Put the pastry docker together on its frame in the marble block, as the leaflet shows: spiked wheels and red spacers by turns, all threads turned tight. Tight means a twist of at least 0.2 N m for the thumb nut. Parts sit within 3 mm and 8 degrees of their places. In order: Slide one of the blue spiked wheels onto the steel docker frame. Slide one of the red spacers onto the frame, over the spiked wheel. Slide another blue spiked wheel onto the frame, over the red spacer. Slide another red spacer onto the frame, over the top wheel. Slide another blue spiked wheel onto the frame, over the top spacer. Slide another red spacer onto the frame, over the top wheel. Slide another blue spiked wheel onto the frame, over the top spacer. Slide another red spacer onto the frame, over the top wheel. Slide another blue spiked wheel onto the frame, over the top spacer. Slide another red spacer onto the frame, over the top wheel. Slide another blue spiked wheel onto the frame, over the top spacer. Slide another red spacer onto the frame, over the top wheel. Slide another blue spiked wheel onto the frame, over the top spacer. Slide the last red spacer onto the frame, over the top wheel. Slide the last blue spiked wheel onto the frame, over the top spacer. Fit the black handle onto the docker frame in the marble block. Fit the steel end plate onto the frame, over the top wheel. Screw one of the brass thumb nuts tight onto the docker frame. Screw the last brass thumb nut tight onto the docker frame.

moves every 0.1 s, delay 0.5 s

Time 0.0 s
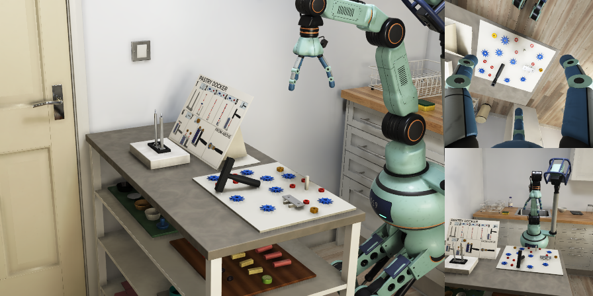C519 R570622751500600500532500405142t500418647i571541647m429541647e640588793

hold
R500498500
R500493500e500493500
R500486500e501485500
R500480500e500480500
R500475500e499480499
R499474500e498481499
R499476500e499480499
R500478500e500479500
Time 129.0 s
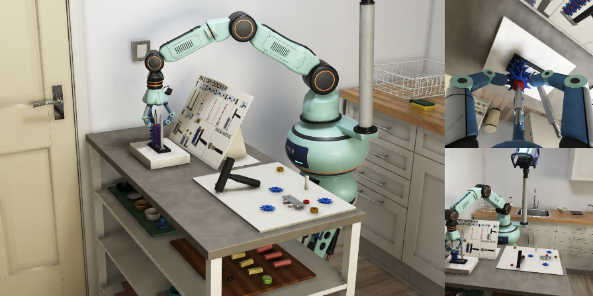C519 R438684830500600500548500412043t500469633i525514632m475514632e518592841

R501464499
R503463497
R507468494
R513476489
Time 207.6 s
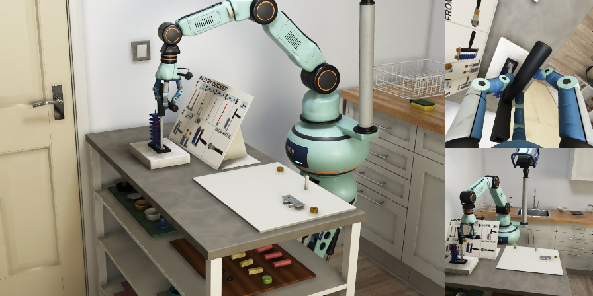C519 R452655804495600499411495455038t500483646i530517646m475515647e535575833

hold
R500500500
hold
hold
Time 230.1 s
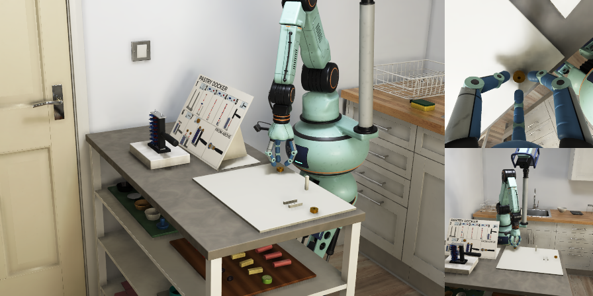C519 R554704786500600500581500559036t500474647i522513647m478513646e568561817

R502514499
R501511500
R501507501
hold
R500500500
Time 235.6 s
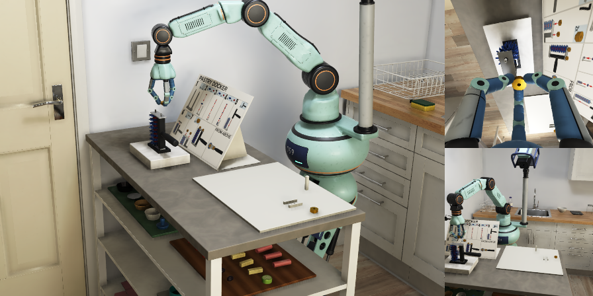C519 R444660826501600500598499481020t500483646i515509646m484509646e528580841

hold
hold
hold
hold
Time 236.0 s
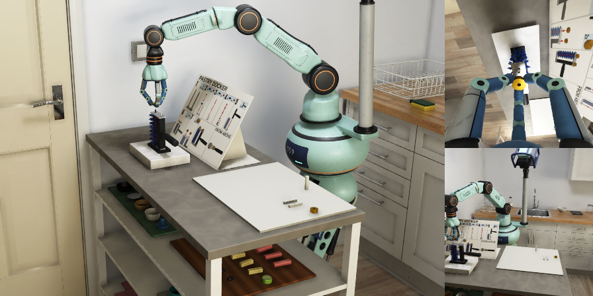C519 R439661828500600500598500480020t500483646i515509646m484509646e523585842

hold
R499501503
R498503506
R498506505
R499508503
R500508501
R500507500
R500506500
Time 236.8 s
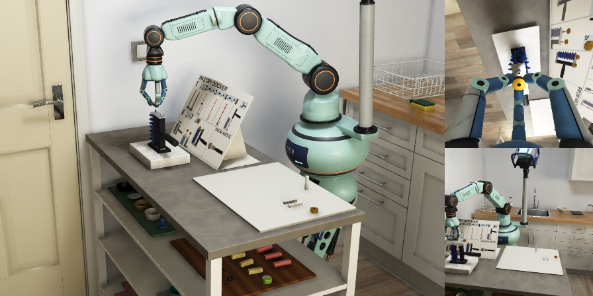C519 R438661829500600500598500480020t500483646i515509646m484509646e523585842

R500505500
R500504500
R500503500
hold
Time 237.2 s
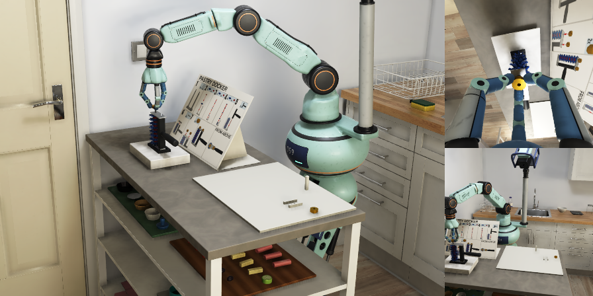C519 R438665830500600500598500480020t500483646i515509646m484509646e522586842

R500500500m514493493
hold
hold
hold
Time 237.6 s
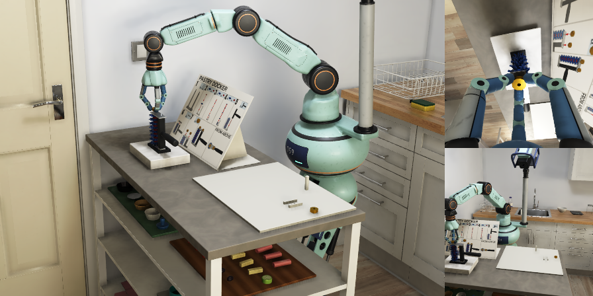C519 R438667830500600500598500480020t500483646i515509646m484509646e522587842

R500501500500508500500
R500501500500519500500
R500500500500533500500
R500500500500545500500
R500501500500550500500i487496495m512492493
R500501500500551500500
R500500500500552500500
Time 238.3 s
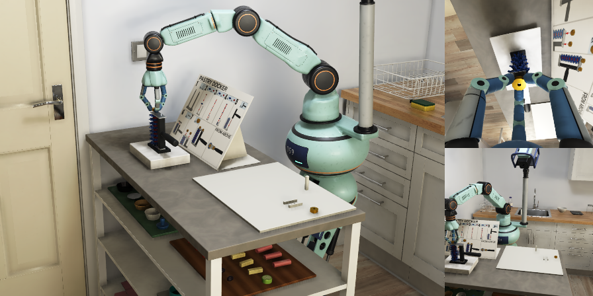C519 R438667830500600500597500475019t500483646i516508646m485510646e522587842

R499500500500551500500
R499501500500552500500
R500501500500552500500
R500501500500552500500i486497494m511491493
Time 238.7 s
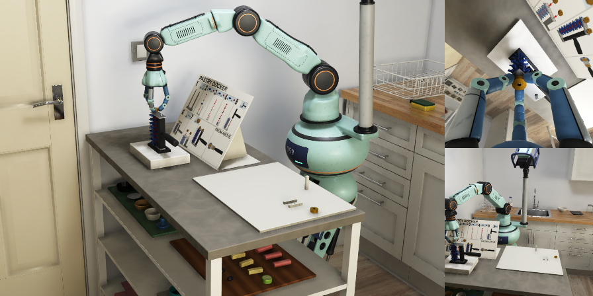C519 R438667830500600500565500424019t500483646i516508646m485510646e522586842

R499501500500552500500
R499501500500551500500
R500501500500553500500
R500500501500552500500
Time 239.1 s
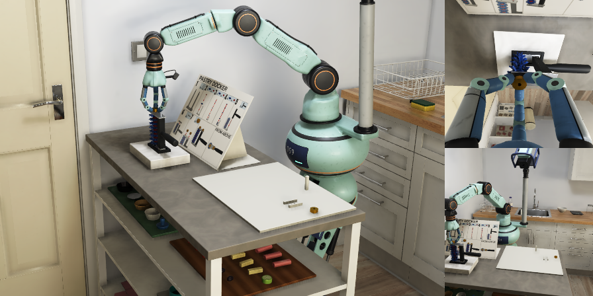C519 R438667830500600500491500400019t500483646i516508646m485510646e522587842

R499500501500552500500
R499501501500552500500
R499501500500553500500
R500500500500552500500
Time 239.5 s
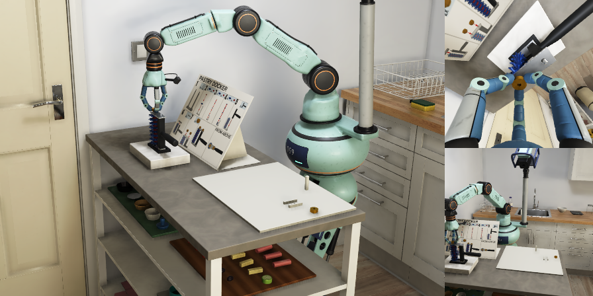C519 R438667830500600500423500436019t500483646i516509646m485509645e522587842

R500500501500552500500
R500501501500552500500
R499501501500551500500
R500500500501552500500
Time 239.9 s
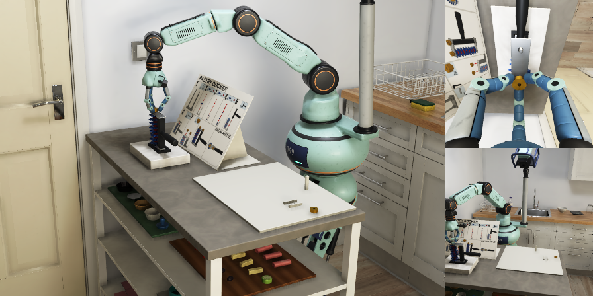C519 R438667830500600500400500510019t500483646i516509646m484509645e522587842

R500500500501552500500
R500501500500552500500
R500501501500551500500
R500500501500551500500
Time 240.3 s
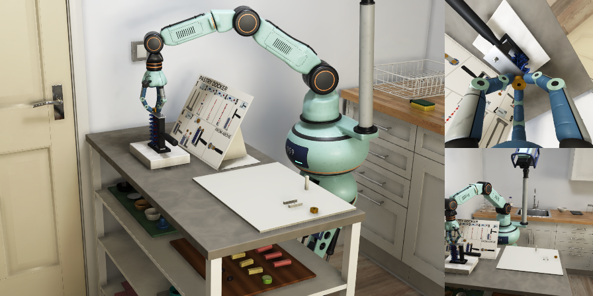C519 R438667830500600500437500578019t500483646i515509646m484509645e522587842

R500500500500552500500
R500500500501551500500
R500500500501548500500
R500501500500530500500
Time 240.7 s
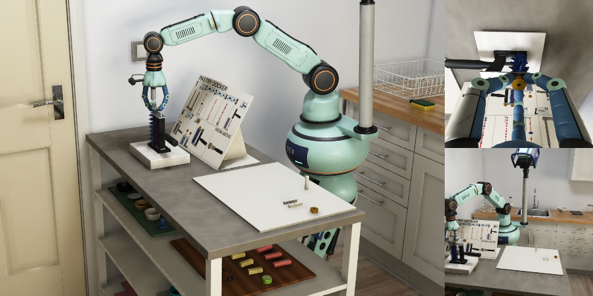C519 R438667830500600500511500599019t500483646i515509646m484509645e522587842

R500500500500510500500
hold
Ri488496494m514493493
Rt500506497i491497496m510495495
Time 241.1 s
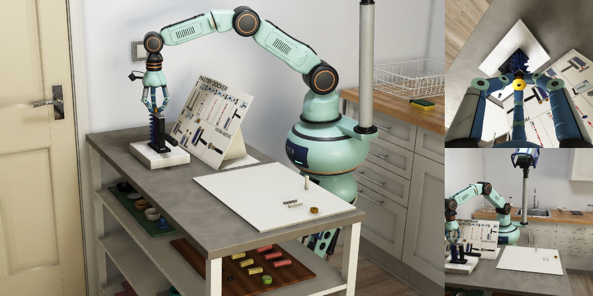C519 R438667830500600500578500563019t500483646i515509646m484509646e522587842

R500500500500497500500t500502499i497499499m504498499
R500500500500492500500t500499500i501501500m499500500
R500500500500477500500t500497500i503502500m497501500
R500500500500462500500t500497500
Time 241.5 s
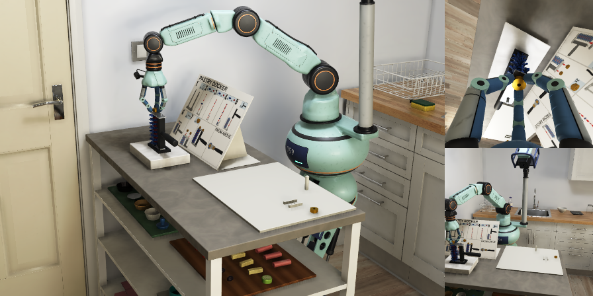C519 R438667830500600500592500540019t500483646i515509646m484509646e522587842

R500500500500456500500
R500500500499455500500m500501500
R500500500499453500500i501500500
R500500500500457500500t500499500i502500500
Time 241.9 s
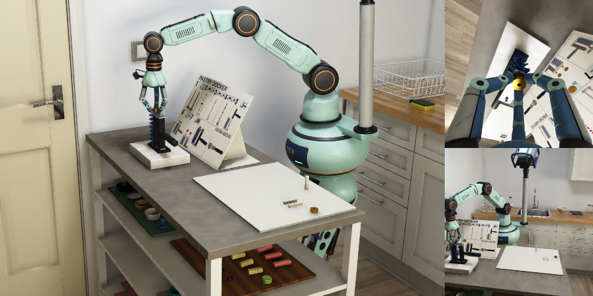C519 R438667830500600500587500549022t500481646i516510646m482509646e522587842

R500502500500474500500t500498501m499501501
R500505500500491500500
Ri501501501
hold
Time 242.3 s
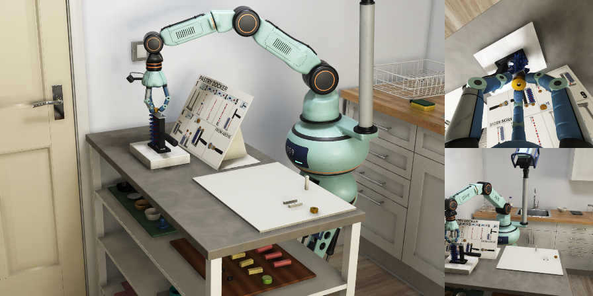C519 R438667830500600500538500593027t500479646i518511646m481510646e522587842

hold
R500500500500498500500t500498500
R500498500500492500500
R500497500500475500500
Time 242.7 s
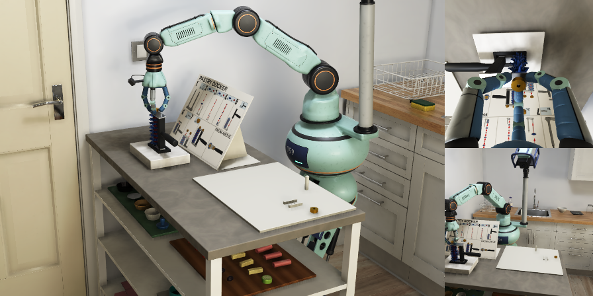C519 R438668830500600500506500600029t500478646i520511646m480511647e522587842

R500498500500459500500
R500500500500452500500
R500500500500450500500t500501500
R500500500500450500500
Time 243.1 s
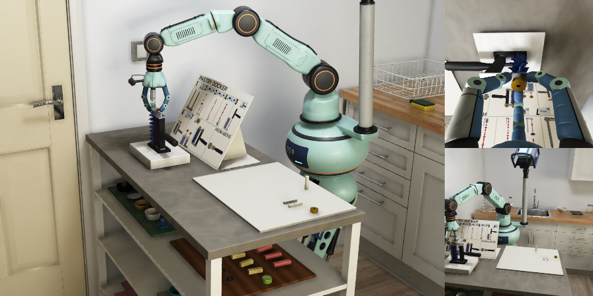C519 R438668830500600500503500600030t500477646i520512647m480511647e522587842

R500500500500450500500
R500500500500450500500
R500500500500450500500
R500500500500450500500
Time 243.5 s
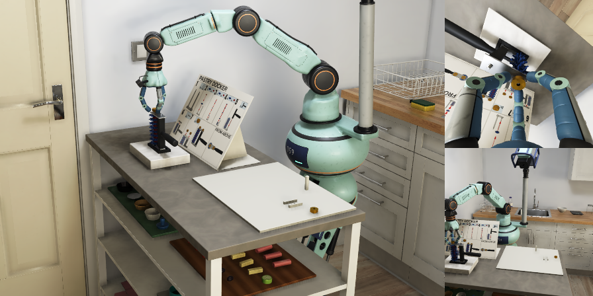C519 R438667830500600500444500583031t500476646i520512647m480511647e522587842

R500500500500450500500
R500500500500450500500
R500500500500449500500
R500500500500450500500
